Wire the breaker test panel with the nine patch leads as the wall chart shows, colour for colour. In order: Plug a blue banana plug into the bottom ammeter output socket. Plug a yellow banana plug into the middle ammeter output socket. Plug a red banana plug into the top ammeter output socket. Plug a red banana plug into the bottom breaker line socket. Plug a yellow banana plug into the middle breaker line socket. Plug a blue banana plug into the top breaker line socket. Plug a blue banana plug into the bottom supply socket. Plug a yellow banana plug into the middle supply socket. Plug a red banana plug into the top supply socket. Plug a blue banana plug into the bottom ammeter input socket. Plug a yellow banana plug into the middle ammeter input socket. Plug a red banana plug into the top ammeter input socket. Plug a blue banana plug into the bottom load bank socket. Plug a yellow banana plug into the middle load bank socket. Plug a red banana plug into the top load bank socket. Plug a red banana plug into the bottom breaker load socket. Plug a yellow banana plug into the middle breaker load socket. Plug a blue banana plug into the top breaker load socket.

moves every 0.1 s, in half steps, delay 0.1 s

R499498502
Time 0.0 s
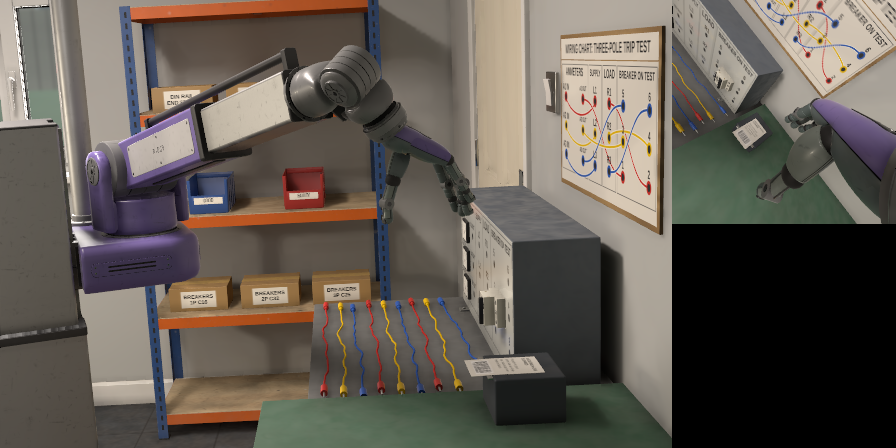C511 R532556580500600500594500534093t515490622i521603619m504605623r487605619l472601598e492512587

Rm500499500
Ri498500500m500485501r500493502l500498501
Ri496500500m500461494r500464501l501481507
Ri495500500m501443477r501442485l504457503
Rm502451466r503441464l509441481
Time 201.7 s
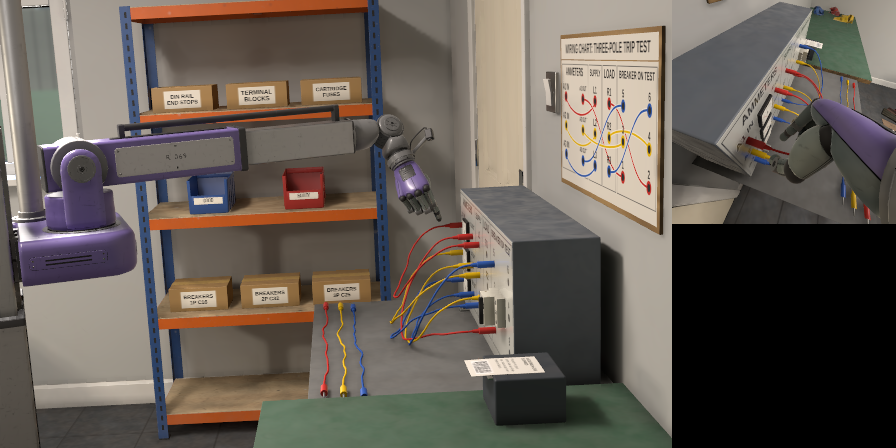C511 R551591774547587514498517402010t515527622i515568623m506536587r492532577l482533570e502544785

R399494500
R403496498
R408498497
R427500498
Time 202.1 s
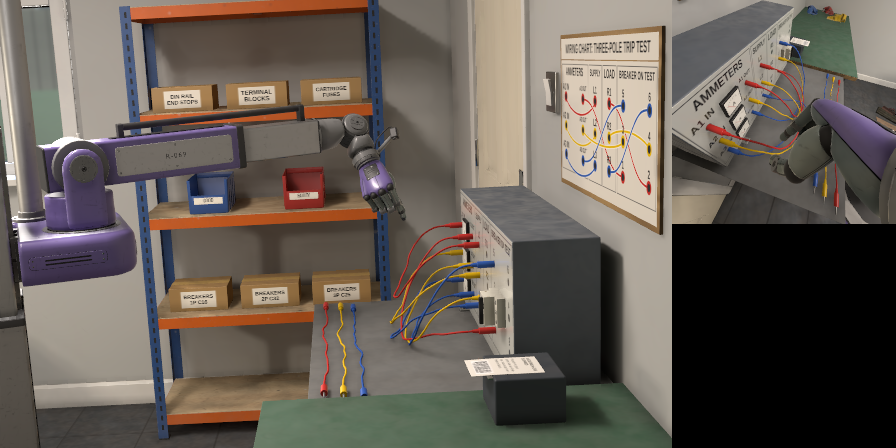C511 R531590775547587514498517402010t515527622i515568623m506536587r492532578l482532571e482544784

R446500498
R468500498
R487500498
hold
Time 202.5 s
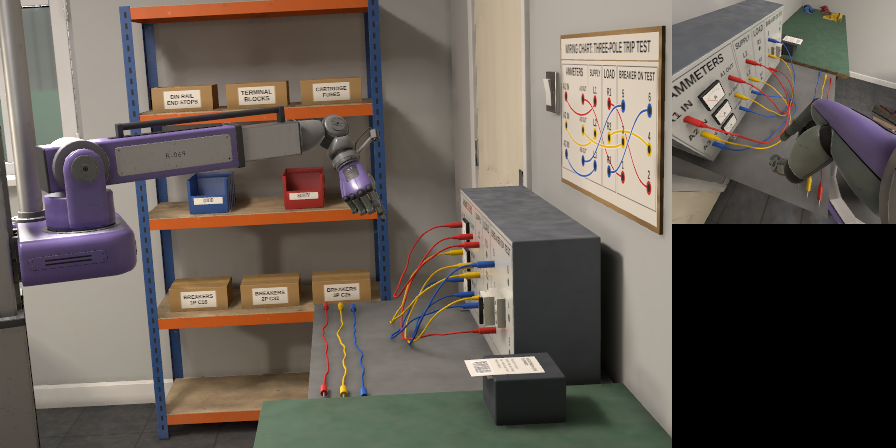C511 R523590775547587514498517402010t515527622i515568623m506536587r492532578l482532571e475544783

hold
R499498497
hold
B496494500
B490482500
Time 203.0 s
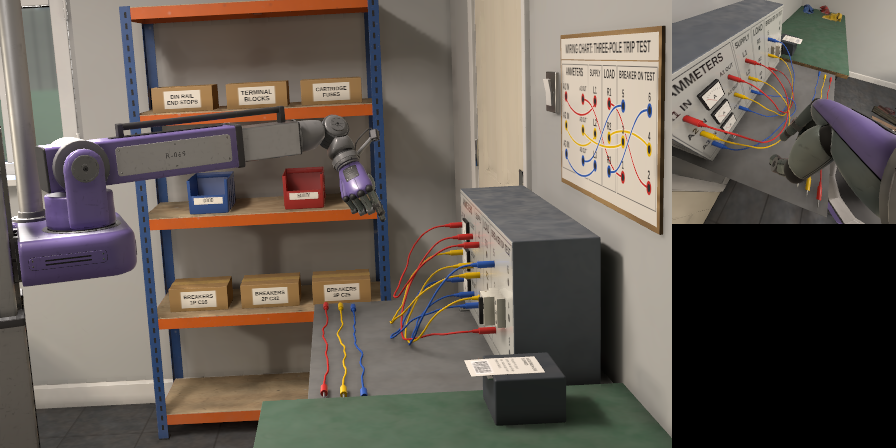C511 R524591775546587514498517402010t515527622i515568623m506536587r492532578l482532571e475544782

B482470500
B476460500
B472453501
B470448501
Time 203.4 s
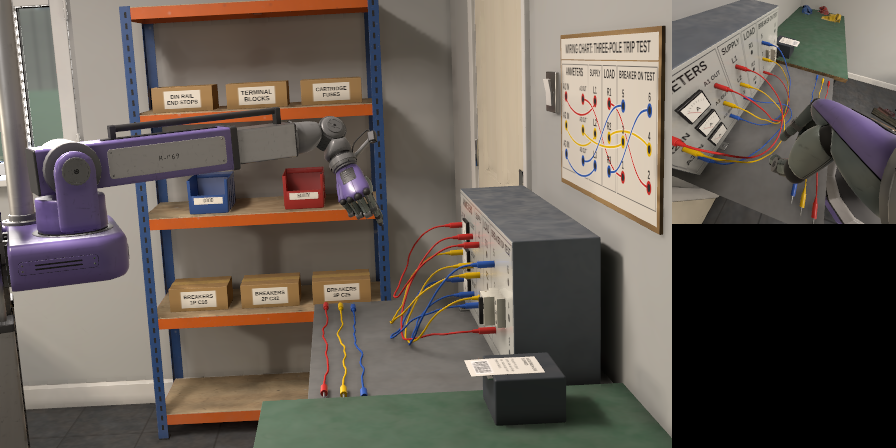C511 R520590759546587514498517402010t515527622i515568623m506536587r492532578l482532571e472544764

B470447500
B471449500
B474455500
B479464500
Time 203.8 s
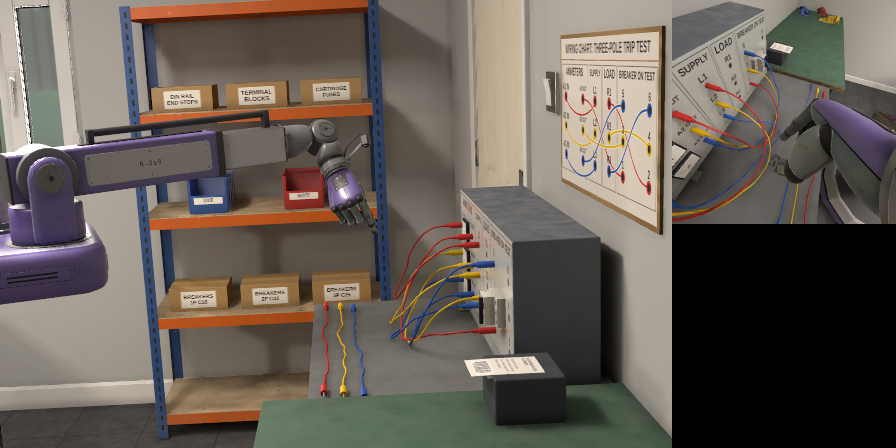C511 R516590734546587514498517402010t515527622i515568623m506536587r492532578l482532571e468544740

B486476500
B493488501
hold
hold
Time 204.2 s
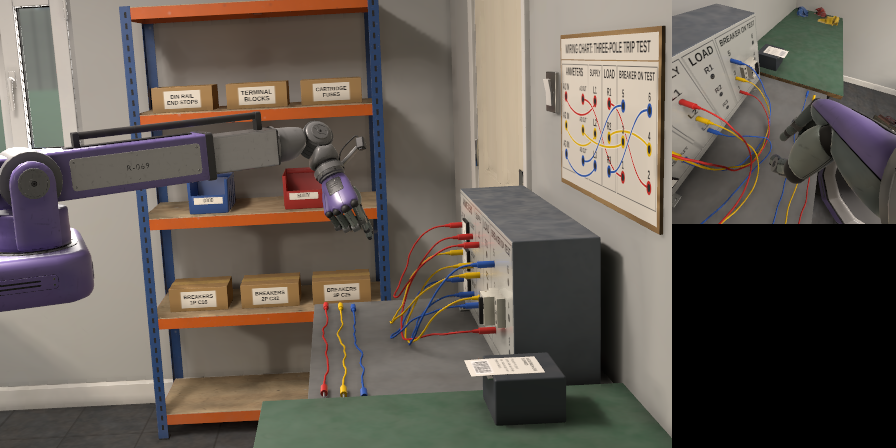C511 R514590724546587515498518402010t515527622i515568623m506536587r492532578l482532571e466544733

hold
hold
R491492506500490500500i500498500
R485488519499480497500t500501500
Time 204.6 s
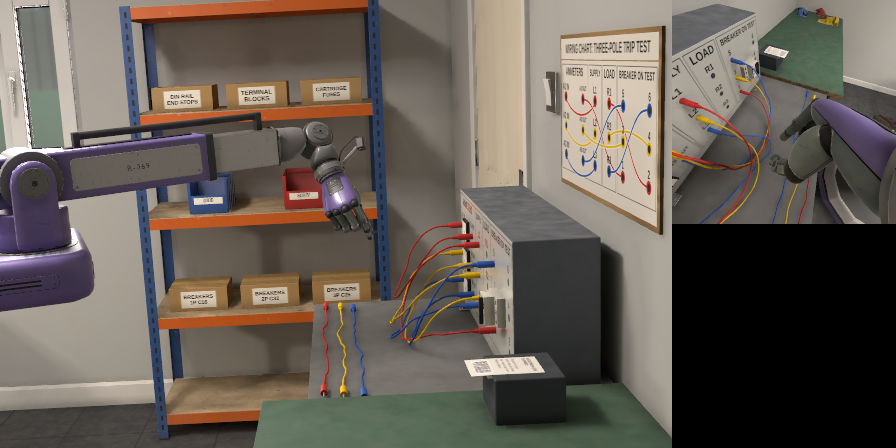C511 R514590725546587515499517402010t515527622i515568623m506536587r492532578l482532571e465544733

R479494529498468496500t501507499i501492499m500500499r500499499l500500499
R475508534498458496500t500501500i500498500m500500501r500499500l500500501
R475524534498450496500t500501500i500499500m500500501l500500501
R479538532499448494500i500503500
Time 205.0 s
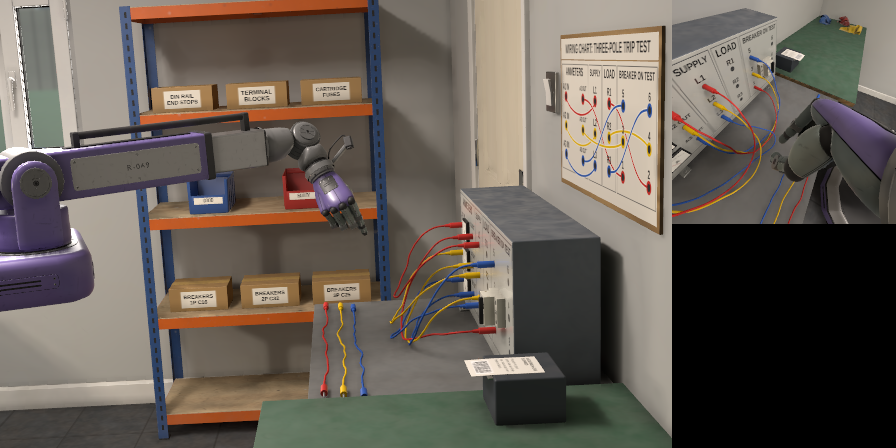C511 R510591732543587524524515404004t515530621i516563622m506536587r492531578l482532570e455546732

R483550529499450494500
R484558528501450496500t500501500i500501500
R484564528501448496500
R485568526499448494500
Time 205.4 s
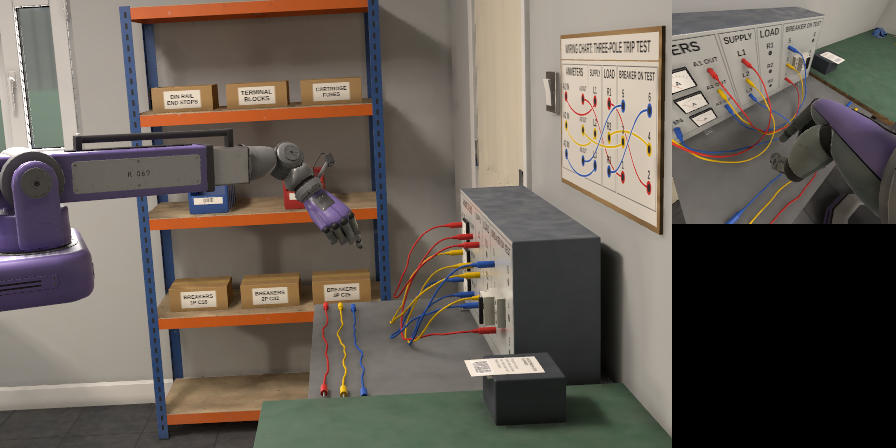C511 R506602739534586538557513419005t515530622i516565622m506536587r492531578l482532571e448557727

R488568526499450494500
R490568527499448494500
R492566531498448496500
R493566536498448496500
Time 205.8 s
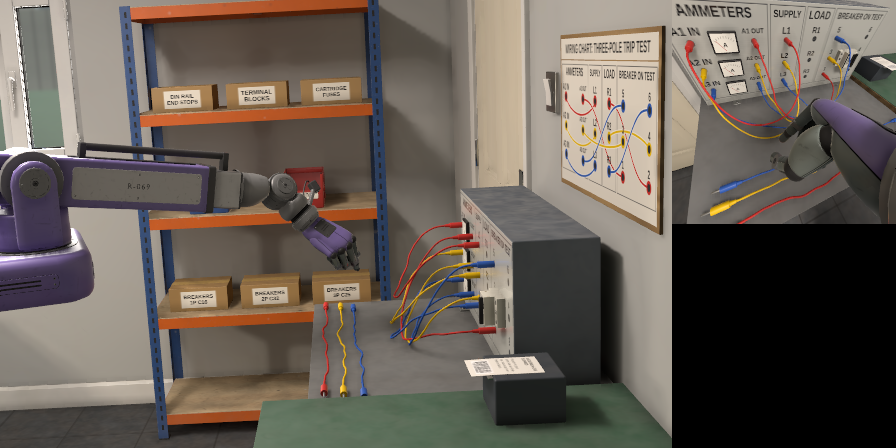C511 R503616746522586547583509445005t515531622i516564622m506536587r492531578l482532571e446569723

R495562540499450497500
R497558544501450496500
R500554548499450494500
R501548549499454494500
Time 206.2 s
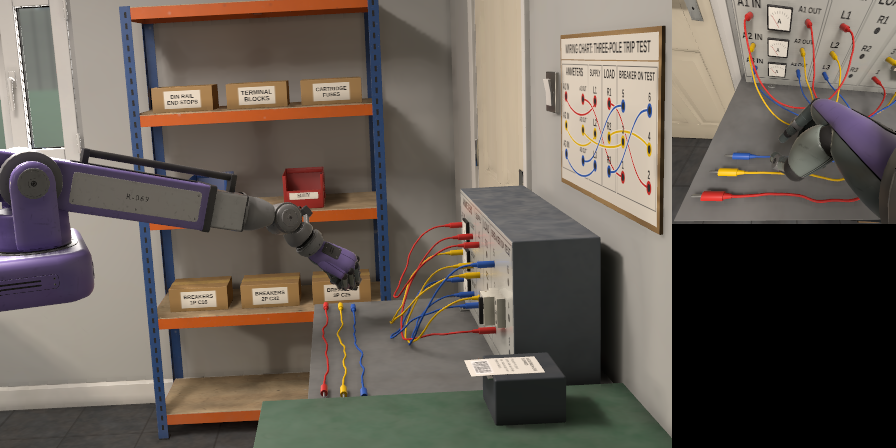C511 R502629755507586550597506477005t515531622i516564622m506536587r492531578l482532571e450581722

R502536540499464497500
R502524526501474498500
R501512513500486500500
R502504504500494500500
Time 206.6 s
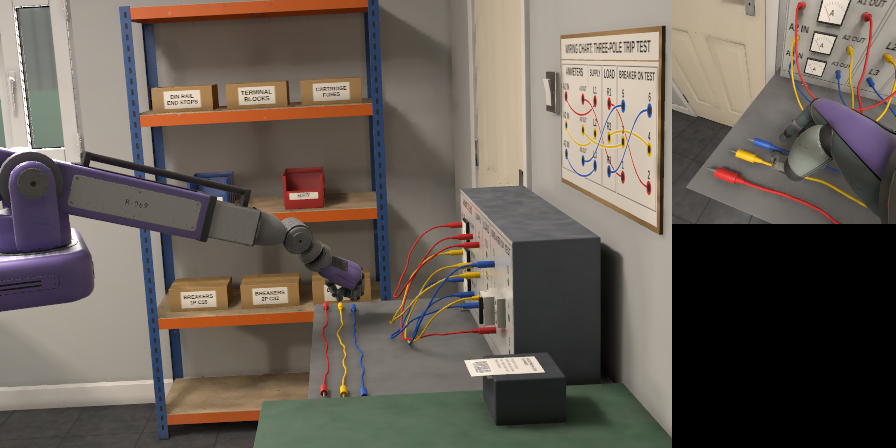C511 R502637762497587550600503501005t515531622i516564622m506536587r492531578l482532571e454586723

R500500500
hold
hold
hold
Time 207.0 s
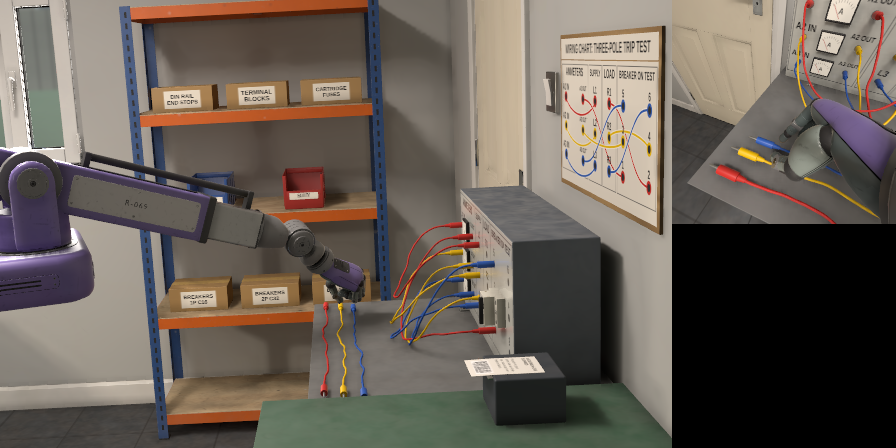C511 R502637763496587550600503502005t515531622i516564622m506536587r492531578l482532571e455586723

R507502512
R515508524502500501500
R518518527
R515524522t499501500i499503500
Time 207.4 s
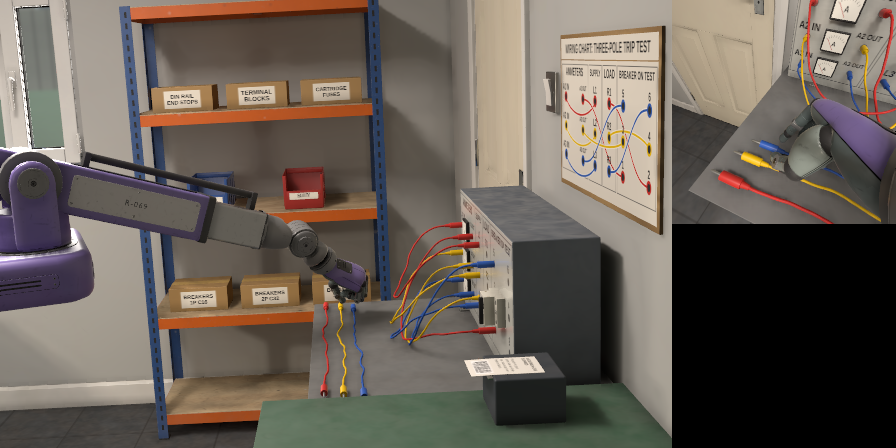C511 R504639767495586550600504502005t515531622i516564622m506536587r492531578l482532571e458588727

R504524512t500502500i499500500
R498520503
R497512498i500499500
Ri500499500
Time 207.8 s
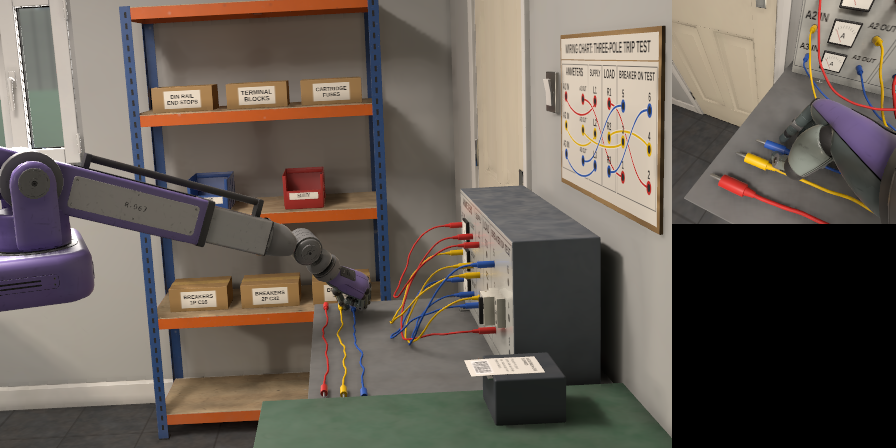C511 R505644769496586550600504502003t515532622i515565622m506536587r492531578l482532571e458592728

Ri500499500
Rt499504501i500498500
Ri501496499
Rt500504500i501495499
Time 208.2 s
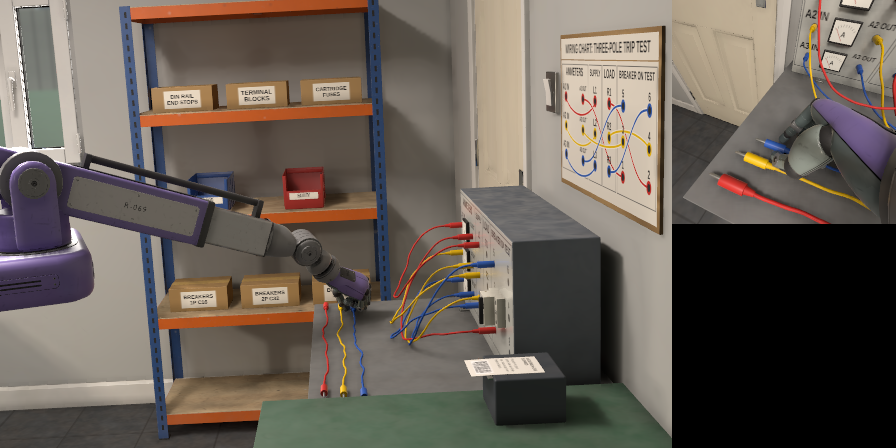C511 R505643768495586550600504502000t516534623i516562622m506536587r492531578l482532571e458592728

R498500499t499506499i500499500
Rt499506499i499503501
Rt499502499i499506501
Rt499503498i500499500m500499498r500500498l501500498
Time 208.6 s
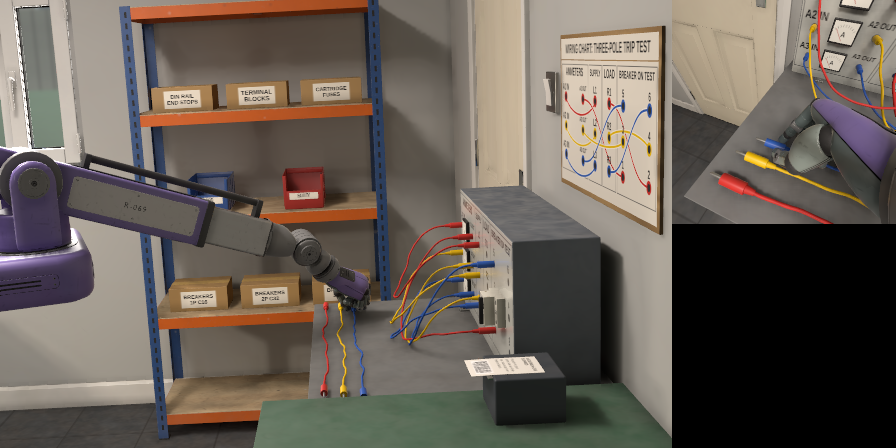C511 R504643768495586550600504502000t516538622i515564622m506536587r492531578l482532571e458592728

Rt500506497i501496499m500498496r500499496l502499496
Rt500509498i501493499m500498496r500499496
Rt500507498i501496499m500498496r500499496l502499496
Rt500504499i500498499m500498496r500499496l501499496
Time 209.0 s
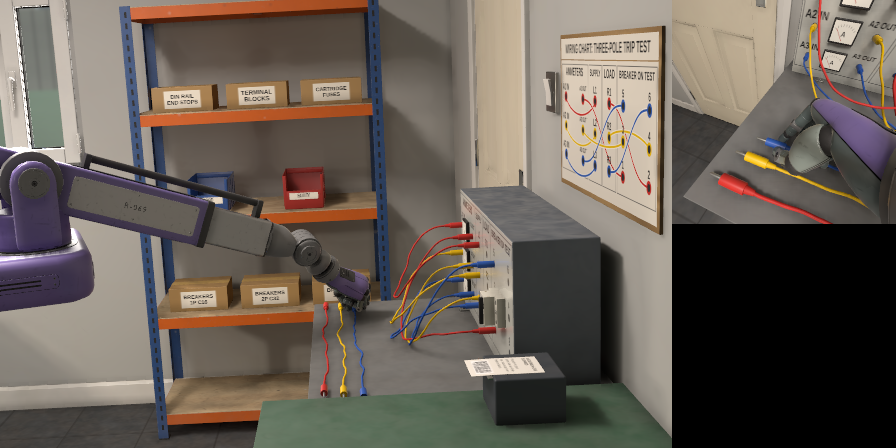C511 R505644768496586550600504502000t516540621i516563622m506535584r492530575l483531566e458592728

Rm500498496r500499496
Rm500499496r500499496l500500498
Rl500501500
hold
R501500498m500500497r499501499
hold
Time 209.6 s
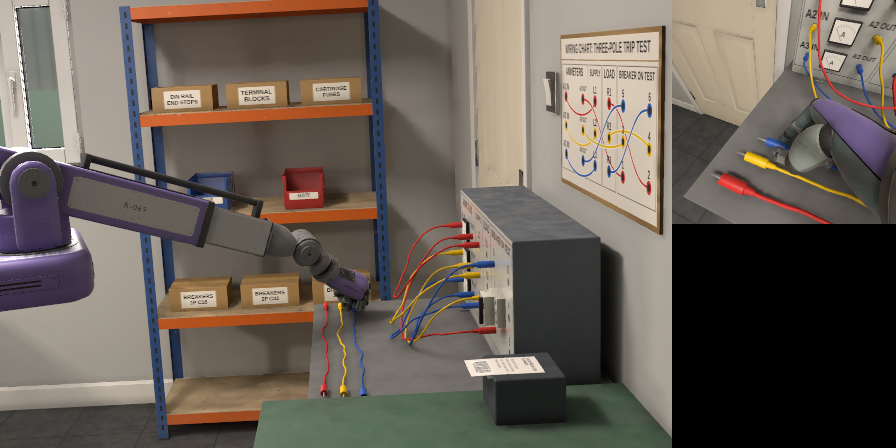C511 R505644768496586550600504502000t516539621i516563622m506534580r492529571l483531563e458592728

hold
hold
R500482500t500505498i501496499r500500498l501500500
R496468502t500507498i501495499m500499499r500500497
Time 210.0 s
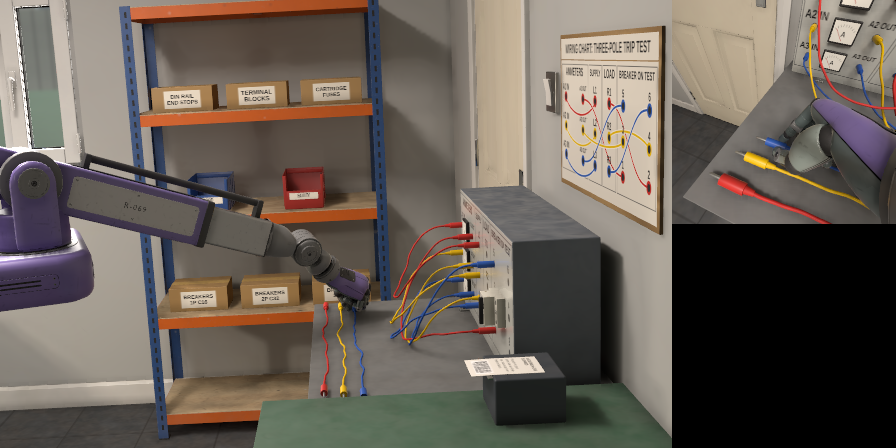C511 R505643768495586550600504502000t516540621i516563622m506534578r492530571l482531563e458591728

R475472512t500505499m500499498l501500499
R456486524t500504499i500496499m500499499l501500500
R456498524r500500499l501500501
R469504518m500500501
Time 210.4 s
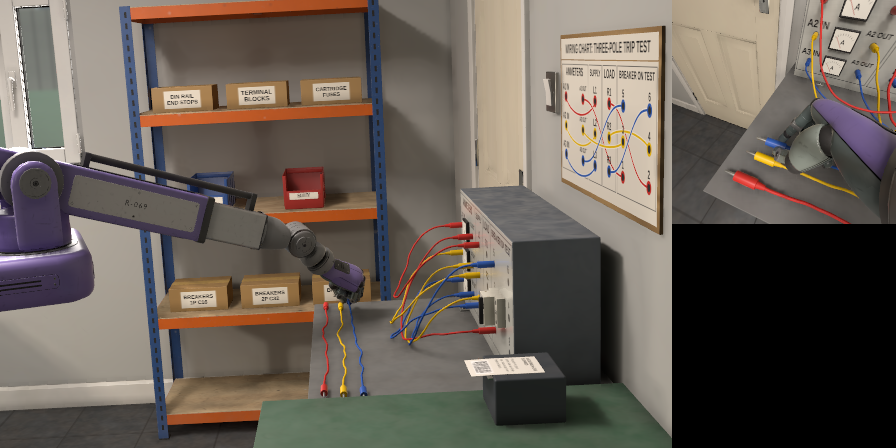C511 R499639772496586550600504502000t515540622i516563622m506533577r492530569l483531562e452588731

R486506507
R494502501
hold
hold
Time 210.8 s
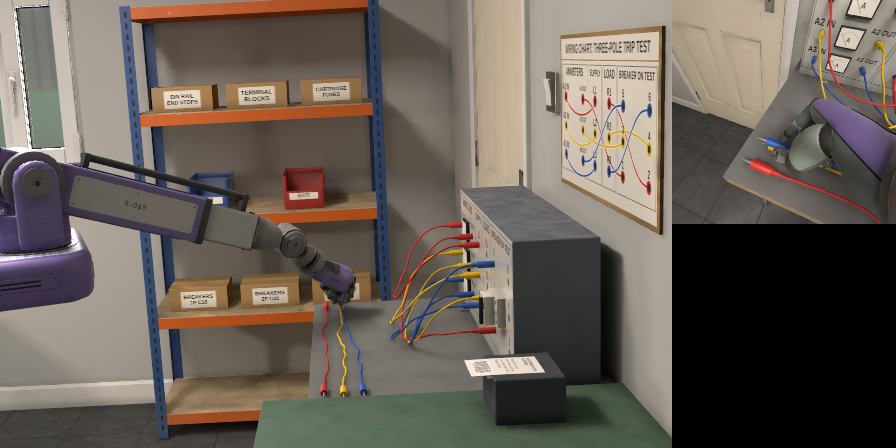C511 R496640774496586550600504502000t515540622i516563622m506533578r492530570l483531562e451589732

hold
R499502497
R498506499
Ri500497500r499500500l500500502
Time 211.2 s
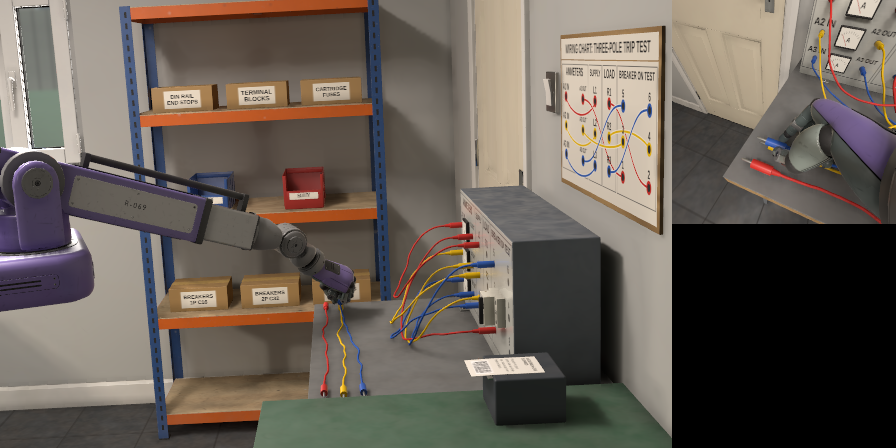C511 R496640773496586550600504502000t516540622i516563622m506533578r492530570l483531562e451589732

Rt500504499i500498500m500500501
Rt500503499i500498500m500500502r500500501l500500503
Rt500502500i500498500m500501503r500500501
Rm500501503r500500502l501501503
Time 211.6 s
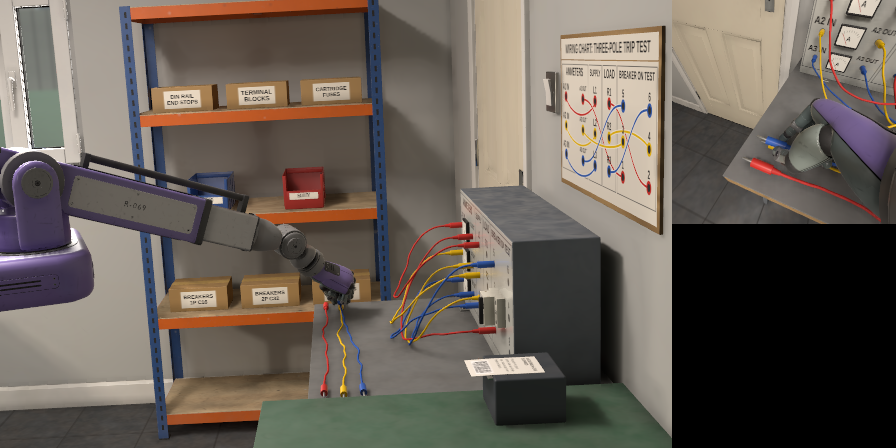C511 R496641774496586550600504502000t516540622i515564623m506534579r492530571l482531564e450590732

Rt500506498i501494499m500501503
R501500498t501512495i502489497m500500499r500500498l501500500
Rt501511496i502489498m501499496r500499496l501500496
Rt500507497i501494499
